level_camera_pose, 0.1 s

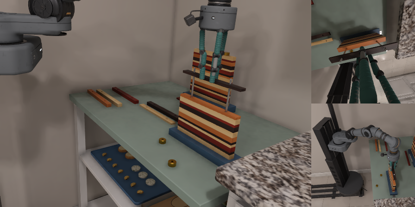R 175 193 809, 0 100 0, 91 0 -43, 32. Base. Camera 442, 2 34 94, 100 -5 0
R544548452500600500591500457032 B500500500

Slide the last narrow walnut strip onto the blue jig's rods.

R544555452499600500591501457025
